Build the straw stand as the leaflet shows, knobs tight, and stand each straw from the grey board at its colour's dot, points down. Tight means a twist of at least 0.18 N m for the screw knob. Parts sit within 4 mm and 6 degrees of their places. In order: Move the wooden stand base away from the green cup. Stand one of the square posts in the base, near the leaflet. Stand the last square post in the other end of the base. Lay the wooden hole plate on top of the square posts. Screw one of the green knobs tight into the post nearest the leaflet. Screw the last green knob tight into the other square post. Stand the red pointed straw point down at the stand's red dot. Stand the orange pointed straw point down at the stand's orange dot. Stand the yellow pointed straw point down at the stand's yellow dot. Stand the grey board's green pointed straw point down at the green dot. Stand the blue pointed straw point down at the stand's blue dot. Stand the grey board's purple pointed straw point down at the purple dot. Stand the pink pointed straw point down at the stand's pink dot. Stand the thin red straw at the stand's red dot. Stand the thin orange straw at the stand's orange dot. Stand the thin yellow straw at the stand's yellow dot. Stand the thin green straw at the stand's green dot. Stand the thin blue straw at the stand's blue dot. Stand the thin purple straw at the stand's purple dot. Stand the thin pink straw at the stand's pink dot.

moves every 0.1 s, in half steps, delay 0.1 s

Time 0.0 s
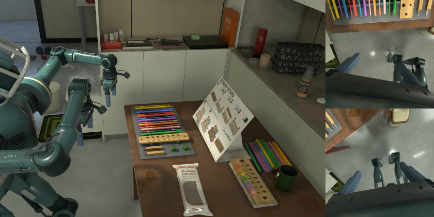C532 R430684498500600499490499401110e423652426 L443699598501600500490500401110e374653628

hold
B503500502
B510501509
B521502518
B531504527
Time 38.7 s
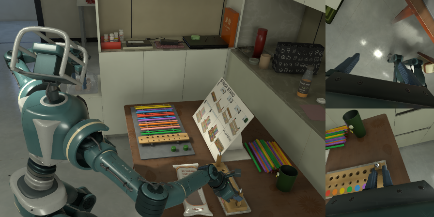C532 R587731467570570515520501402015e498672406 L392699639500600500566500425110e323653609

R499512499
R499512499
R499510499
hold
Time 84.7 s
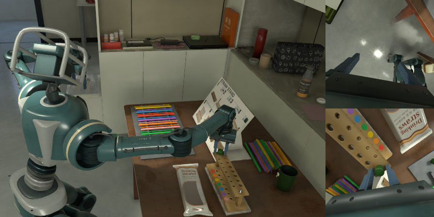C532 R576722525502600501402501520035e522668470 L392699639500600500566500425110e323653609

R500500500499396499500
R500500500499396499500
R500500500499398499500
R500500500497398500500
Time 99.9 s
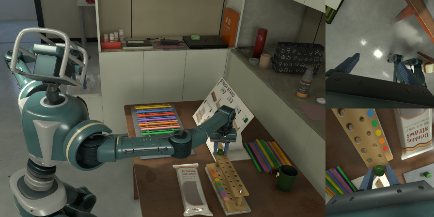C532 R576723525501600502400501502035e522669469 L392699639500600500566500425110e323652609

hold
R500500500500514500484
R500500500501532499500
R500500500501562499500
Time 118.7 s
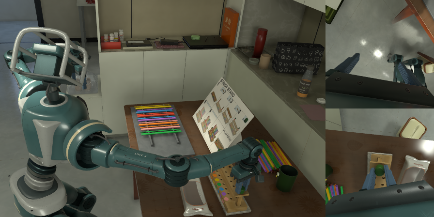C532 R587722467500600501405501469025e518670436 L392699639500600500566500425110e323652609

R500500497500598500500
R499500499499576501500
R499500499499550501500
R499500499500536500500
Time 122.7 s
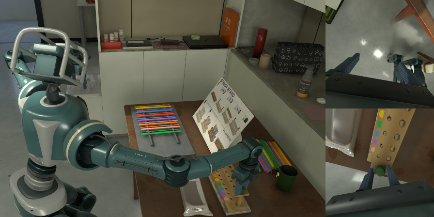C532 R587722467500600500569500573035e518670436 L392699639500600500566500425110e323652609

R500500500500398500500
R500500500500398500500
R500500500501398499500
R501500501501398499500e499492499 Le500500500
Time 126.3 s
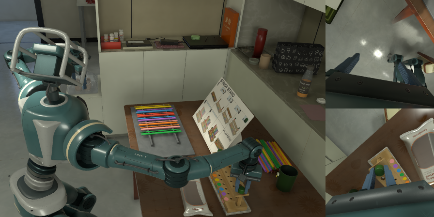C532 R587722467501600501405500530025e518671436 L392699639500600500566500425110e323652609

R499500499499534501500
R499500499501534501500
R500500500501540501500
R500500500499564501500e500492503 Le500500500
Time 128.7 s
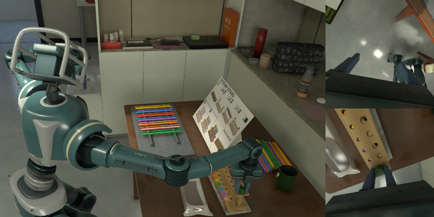C532 R587723467500600501600500498025e518670436 L392699639500600500566500425110e323652609

R499500499500534500500
R499500499500536500500
R500500500500534500500
R500500500499522501500
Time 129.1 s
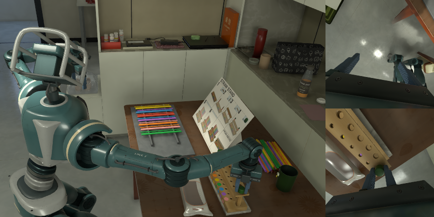C532 R587723467500600501595500469025e518670436 L392699639500600500566500425110e323652609

hold
hold
R499500499500486500514
R499500499500468500510
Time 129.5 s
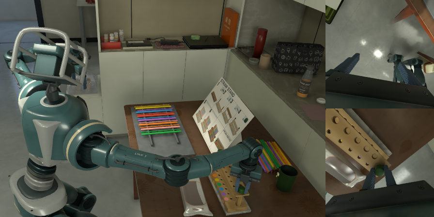C532 R587723467500600500594500466026e518670436 L392699639500600500566500425110e323652609

R500500500500436500500
R501500501500408500500
R500500500500396500500
R500500500500396500500
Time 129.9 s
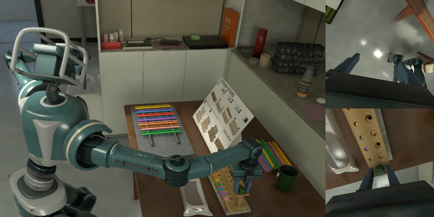C532 R587723467500600501598500520035e518670436 L392699639500600500566500425110e323652609

R500500500499394499500
R499500501499394499500
R500500500500394500500
R500500500500394500500
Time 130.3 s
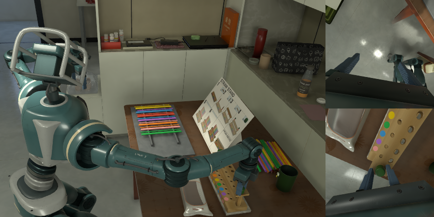C532 R587722467500600500545500589035e518670436 L392699639500600500566500425110e323652609

R500500500500392500500
R500500500500394500500
R500500500500394500500e500494500 Le500500500
R500500500500392500500
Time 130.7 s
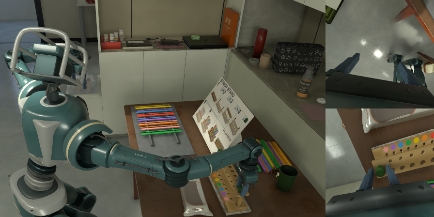C532 R587723467500600500476500597035e518671436 L392699639500600500566500425110e323652609

R500500500500394500500
R500500500500396500500
R500500500500394500500
R500500500500392500500
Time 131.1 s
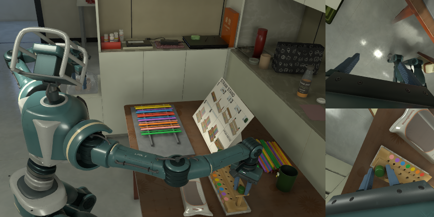C532 R587722467500600500414500550035e518670436 L392699639500600500566500425110e323652609

R500500500500394500500
R500500500500394500500
R500500500500394500500
R500500500500394500500
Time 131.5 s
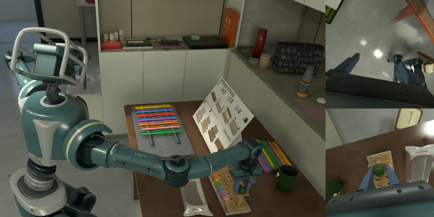C532 R587723467500600500407500463035e518670436 L392699639500600500566500425110e323652609

R500500500500394500500
R500500500500392500500
R500500500500394500500e500494500 Le500502500
R500500500500400500500
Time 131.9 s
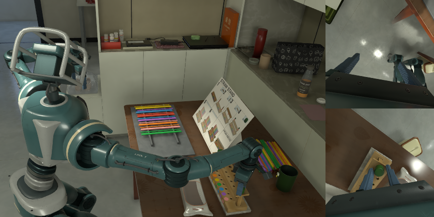C532 R587723467500600500454500411035e518671436 L392699639500600500566500425110e323652609

R500500500500422500500
R500500500500450500500
R501500499500474500500
hold
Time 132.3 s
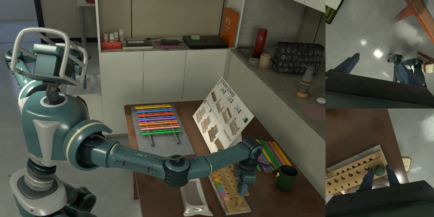C532 R587723467500600501503501400035e518670436 L392699639500600500566500425110e323653609

hold
hold
R499500501500514500484
R499500501500532500500
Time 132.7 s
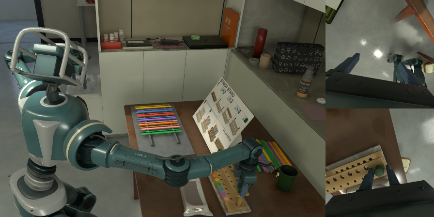C532 R587723467500600501503501400035e518670436 L392699639500600500566500425110e323653609

R500500500500562500500
R501500499500590500500
R501500499500602500500
R500500497500602500494
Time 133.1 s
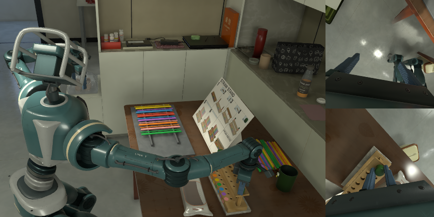C532 R587723467500600501452501412025e518670436 L392699639500600500566500425110e323653609

R499500499500604500500
R499500499500604500500
R499500499499604501500e500494503 Le501500501
R499500499500604503500
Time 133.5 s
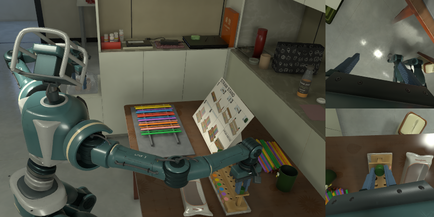C532 R587723467501600501404501471025e518671435 L392699639500600500566500425110e323653609

R499500499500604503500
R499500499499604501500
R499500499499604501500
R499500499501598501500
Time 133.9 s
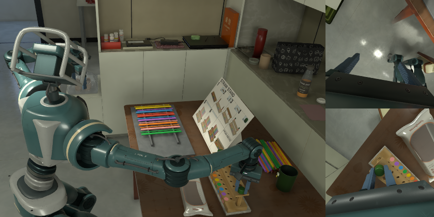C532 R587723467501600500412500548025e518670436 L392699639500600500566500425110e323653609

R499500499501574501500
R499500499499548501500
R499500501499536501500
R500500500500534500500
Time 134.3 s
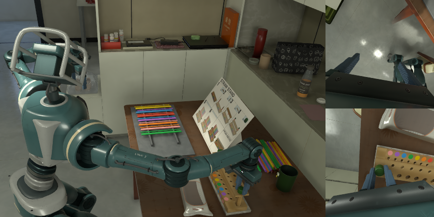C532 R587723467500600500446500584025e518670436 L392699639500600500566500425110e323653609

R500500500500534500500
R500500500500540500500
R500500500500562500500
R500500500500588500500
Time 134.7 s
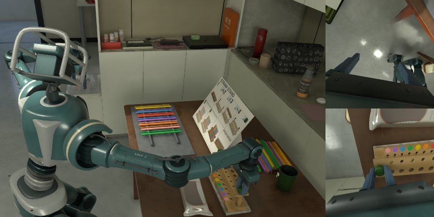C532 R587723467500600500475500597025e518671436 L392699639500600500566500425110e323653609

R500500500500600500500e500494500 Le500502500
R500500500500602500500
R500500500500604500500
R500500500500604500500
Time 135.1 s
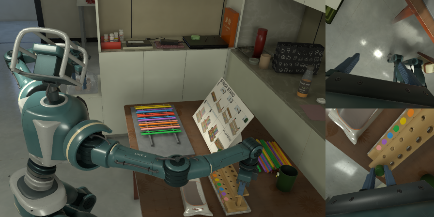C532 R587723467500600501556499583025e518670436 L392699639500600500566500425110e323653609

R500500500500604500500
R500500500500604500500
R500500500500602500500
R500500500500600500500
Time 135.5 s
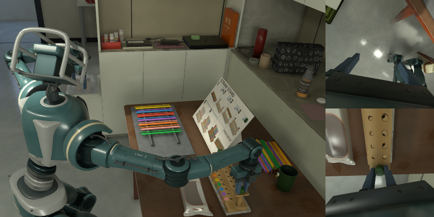C532 R587723467500600501596500529025e518670436 L392699639500600500566500425110e323653609

R500500500500578500500
R500500500500550500500
R500500500500524500500
hold
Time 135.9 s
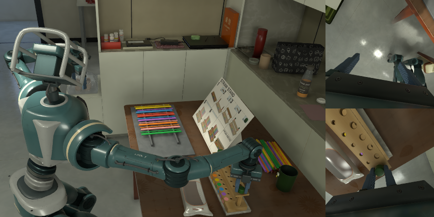C532 R587723467500600501597500478025e518671436 L392699639500600500566500425110e323653609

hold
R499500499500486500515
R499500499500468500510
R500500500500440500500
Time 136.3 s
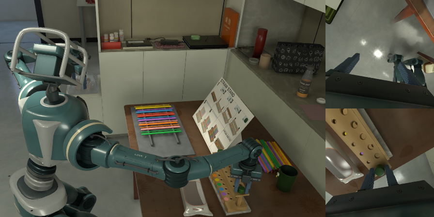C532 R587723467500600501599500485034e518671435 L392699639500600500566500425110e323653609

R501500501500412500500
R500500500500400500500e500492503 Le501500501
R500500500500398500500
R500500500499398499500
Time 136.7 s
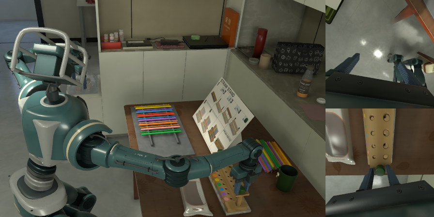C532 R587723467500600501583500556035e518670436 L392699639500600500566500425110e323653609

R500500500499398499500
R500498500500398500500
R500500500500398500500
R500500500500398500500
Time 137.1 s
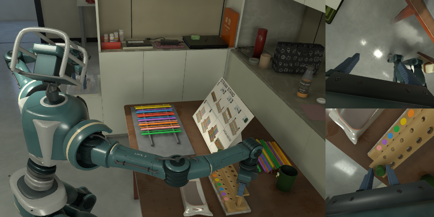C532 R587723467500600501528499596035e518670436 L392699639500600500566500425110e323653609

R500500500500398500500
R500500500500398500500
R500500500500398500500
R500500500500398500500
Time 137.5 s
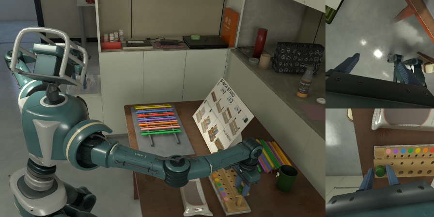C532 R587723467500600500445499583035e518670436 L392699639500600500566500425110e323653609

R500500500500398500500
R500500500500398500500
R500500500500398500500
R500500500501398499500
